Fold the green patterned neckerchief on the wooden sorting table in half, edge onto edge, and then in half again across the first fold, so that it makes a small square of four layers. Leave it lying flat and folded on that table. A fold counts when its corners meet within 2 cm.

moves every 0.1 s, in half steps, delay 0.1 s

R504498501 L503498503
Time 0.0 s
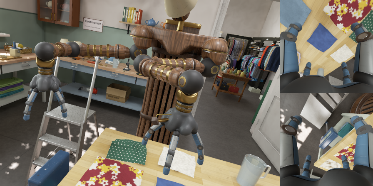C520 R402611449500600500594500467195t500390679i609500679m500609679r391500679e397550553 L549604389500600500406500533196t500610679i610500679m500390679r390500679e516543487

R503496503 L501496501
R501490501e500494494 L503490500e501494496
R501480501e500486494 L504484501e503486497
R504472501e501478493 L504476501e501478496
R504466501e500470494 L503468503e503472497
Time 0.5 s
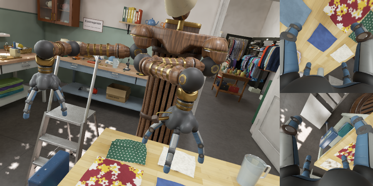C520 R402607449500600500594500467195t500390679i609500679m500609679r391500679e397547553 L549601389500600500406500533196t500610679i610500679m500390679r390500679e516540487

R504462501e500466494 L503462503e501466496
R503454503e501464493 L501454501e501462496
R501450501e501462493 L503452500e501460496
R503452500e501458493 L504452501e501458496
R504454501e500458494 L504456501e503458497
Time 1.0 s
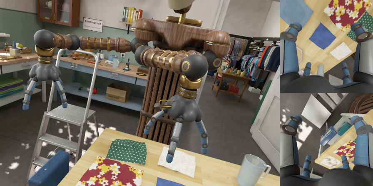C520 R402596449500600500594500467195t500390679i609500679m500609679r391500679e397536553 L549589389500600500406500533196t500610679i610500679m500390679r390500679e516529487

R504452501e500458494 L504454501e501458496
R503460503e500466494 L503462503e503466497
R504462501e501466493 L503462503e500466497
R503460500e501464493 L503460503e501462496
R503454500e501458493 L503456500e501458496
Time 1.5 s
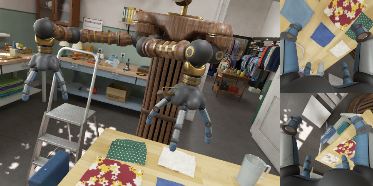C520 R402585449500600500594500467195t500390679i609500679m500609679r391500679e397525553 L549578389500600500406500533196t500610679i610500679m500390679r390500679e516518487

R503454503e500458494 L504456501e503458497
R503456503e500460494 L504458501e501460496
R504462501e500468494 L503462503e503468497
R504462501e501468493 L503464503e501468496
R504458501e501462493 L503458500e501460496
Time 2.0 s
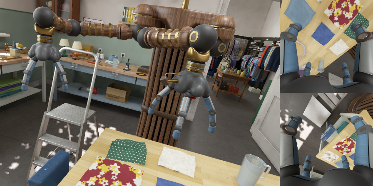C520 R402574449500600500594500467195t500390679i609500679m500609679r391500679e397514553 L549567389500600500406500533196t500610679i610500679m500390679r390500679e515507487

R503452503e500458494 L504454501e503458497
R503454503e500460494 L504456501e501460496
R504462501e501466493 L503464503e501466496
R504460501e501464493 L503460503e501462496
R503456500e501458493 L504456501e501458496
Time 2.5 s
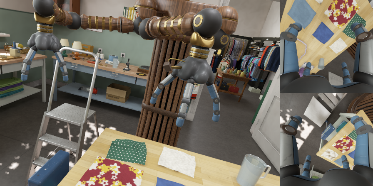C520 R402563449500600500594500467195t500390679i609500679m500609679r391500679e397503553 L549556389500600500406500533196t500610679i610500679m500390679r390500679e516496487

R501454501e501456493 L504454501e501456496
R504450501e501456493 L504454501e501456496
R504452501e500458494 L503454503e501456496
R504458501e500464494 L503460503e501464496
R503466503e501472493 L504468501e501472496
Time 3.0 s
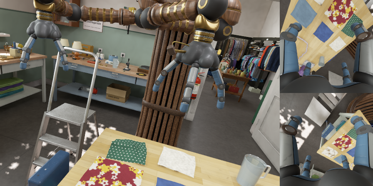C520 R402551449500600500594500467195t500390679i609500679m500609679r391500679e397491553 L549544389500600500406500533196t500610679i610500679m500390679r390500679e515484487

R503462503e501466493 L503462500e501466496
R504456501e501460493 L504456501e501460496
R504452501e501458493 L504454501e501458496
R504452501e501458493 L504454501e501458496
R504454501e501458493 L503454503e501458496
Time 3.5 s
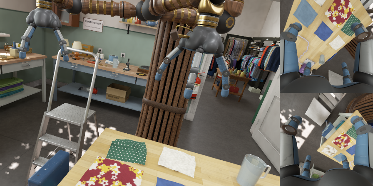C520 R402539449500600500594500467195t500390679i609500679m500609679r391500679e397480553 L549533388500600500406500533196t500610679i610500679m500390679r390500679e516473487

R504458501e501458493 L503458503e500458497
R503466503e500462494 L504466501e503462497
R503472503e500472494 L504474501e503472497
R504480501e501484493 L504482501e501482496
R504486501e501494493 L504488501
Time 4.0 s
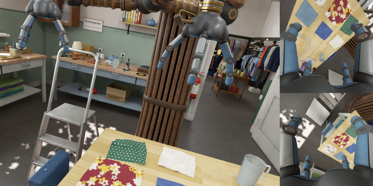C520 R402531449500600500594500467195t500390679i609500679m500609679r391500679e397471553 L549525389500600500406500533196t500610679i610500679m500390679r390500679e516463487

Re501500493
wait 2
L503498503
hold
Ri502500499r498500499
Ri511500496r489500496
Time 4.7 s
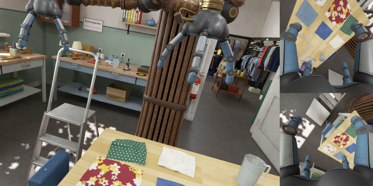C520 R402531449500600500594500467195t500390679i610500679m500609679r390500679e397471553 L549524389500600500406500533196t500610679i610500679m500390679r390500679e515463487

Ri517500492r483500492
Ri524500487r476500487
Ri525500484r475500484
Ri519500487r481500487
Ri511500491r489500491
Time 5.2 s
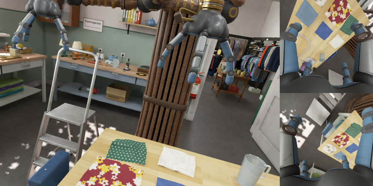C520 R402531449500600500594500467195t500390679i641500662m500609679r359500662e397471553 L549524389500600500406500533196t500610679i610500679m500390679r390500679e516463487

Ri505500495r495500495
hold
hold
R504500501i501500500r499500500
R504504501500498503500
R503506503
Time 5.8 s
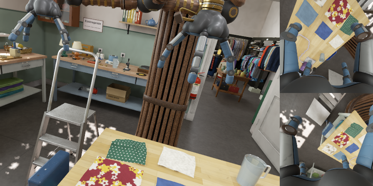C520 R402531449500600500594500467195t500390679i647500657m500609679r353500657e397471553 L549524389500600500406500533196t500610679i610500679m500390679r390500679e516463487

R503510503500496503500
R503514503501494504500
R504518501500494506500e503520492
R504522501499492507500e503522494
R506526503500490508500e504526493
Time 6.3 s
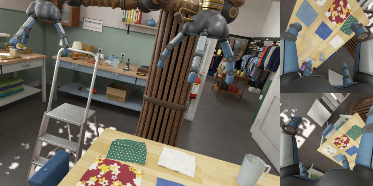C520 R402536449496600500596504471195t500390679i646500658m500609679r354500658e398474553 L549524389500600500406500533196t500610679i610500679m500390679r390500679e515463487

R504526501500490508500e504522493
R506532500500488508500e506528492
R507534501501486510500e506528492
R508536500500486511500e507532490
R510538499500484511500e509536492
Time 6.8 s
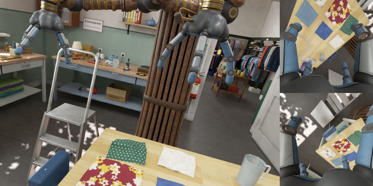C520 R402545449488599500598512483195t500390679i646500658m500609679r354500658e399481553 L549524389500600500406500533196t500610679i610500679m500390679r390500679e516463487

R513540499500482514500e510538490
R514540497500482514500e510536493
R516540496500480514500e511538492
R520542494498478516500e513542493
R524540493498478516500e514544494
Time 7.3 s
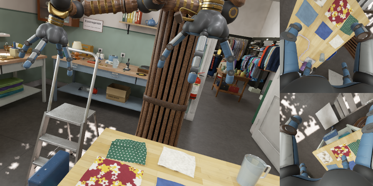C520 R404557448476597497597524500195t500390679i646500658m500609679r354500658e402492553 L549524389500600500406500533196t500610679i610500679m500390679r390500679e515463487

R526540492498476516500e517546494
R530538490497476517500e518548496
R535536487497474517500e520550494
R540534486497474517500e521550493
R545530483496472518500e524550493
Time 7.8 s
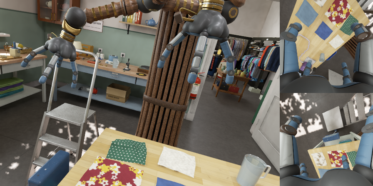C520 R411568444464592488590538522195t500390679i646500658m500609679r354500658e406504552 L549524389500600500406500533196t500610679i610500679m500390679r390500679e515463487

R552524479493472518500e528554495
R561520474491474517500e533558490
R568514469489476517500e535560487
R577504464487478515500e540562483
R579492458483484511500e544560479
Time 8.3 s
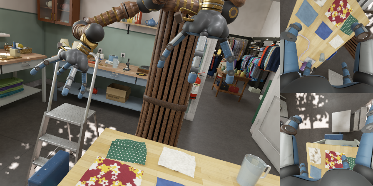C520 R426573436454584471574554539195t500390679i646500658m500609679r354500658e415520550 L549524389500600500406500533196t500610679i610500679m500390679r390500679e515463487

R582482452479494504500e547558473
R582474450476502496500e551558466
R580470447475512486500e554556461
R575466445473522476500e558552457
R572466448472530469500e563548452
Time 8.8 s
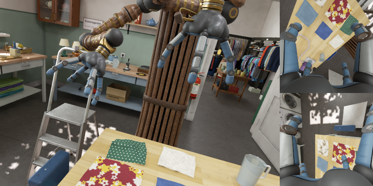C520 R447567421457578456577558526195t500390679i646500658m500609679r354500658e430535540 L549524389500600500406500533196t500610679i610500679m500390679r390500679e515463487

R570472454473536462500
R567478462476540456500
R562484469480542455500
R562492478486542455500e574540467
R561502485489542455500e577540472
